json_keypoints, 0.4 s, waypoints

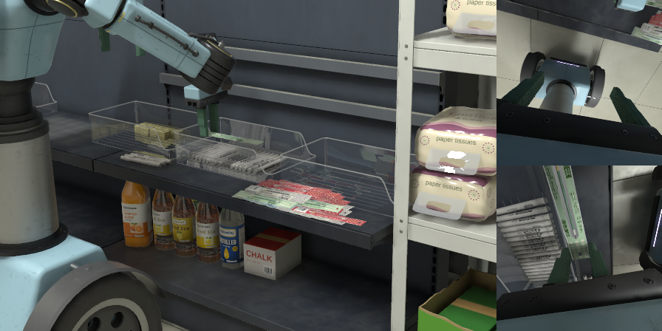R 488 -121 126, 5 0 -100, -100 -6 -5, 29. L 288 -50 355, 0 0 -100, 0 -100 0, 110. Camera -956 -1504 678, 72 62 -31, 65 -76 -3
{"right": {"points": [482.0, -120.8, 246.3, 512.2, -119.4, 127.6, 463.1, -122.4, 125.3]}, "left": {"points": [287.7, -50.0, 474.9, 287.6, -115.1, 354.9, 287.6, 14.9, 354.8]}}

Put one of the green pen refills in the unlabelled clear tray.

{"right": {"points": [521.8, -279.4, 246.9, 549.6, -280.0, 128.4, 508.8, -280.5, 125.9]}, "left": {"points": [287.6, -50.2, 474.9, 287.6, -115.1, 354.9, 287.5, 14.9, 354.9]}}
